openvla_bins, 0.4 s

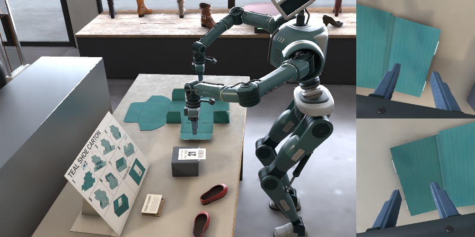R 133 -222 2289, 9 81 58, -10 59 -80, 50. L 80 50 1845, 7 89 44, -11 45 -89, 50. Base. Camera 1060, -7 -85 -52

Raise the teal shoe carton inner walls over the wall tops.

131 144 150 80 129 133 116 129 155 131 175 129 121 117 128 128 128
